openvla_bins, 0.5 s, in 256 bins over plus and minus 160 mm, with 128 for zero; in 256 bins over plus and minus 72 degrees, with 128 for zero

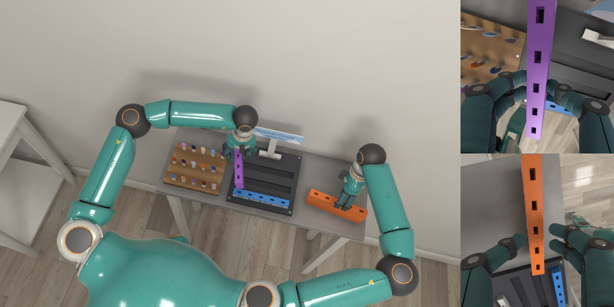R 356 142 1159, -8 57 82, -38 74 -55, 29, tips 0 -23 145, 12 23 147, -12 23 146. L 28 8 1204, -6 44 89, 100 2 5, 20, tips 0 19 145, 12 -18 146, -12 -18 146. Base. Camera 1198, 2 -46 -89

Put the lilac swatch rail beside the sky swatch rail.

128 128 128 128 128 128 59 128 128 128 128 128 128 128 128 128 169 157 127 123 86 64 10 128 128 128 128 128 128 128 128 128 128 128 128
